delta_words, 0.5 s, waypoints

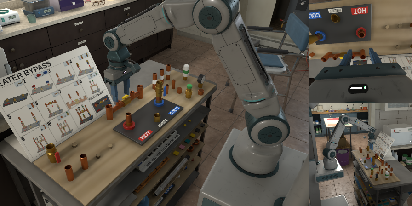R -117 541 818, 1 100 0, -59 1 -81, 52. Base. Camera 696, 1 58 82, 100 -2 0

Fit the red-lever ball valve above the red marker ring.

R left 145 down 24 near 132 tipaway 0 B500500500
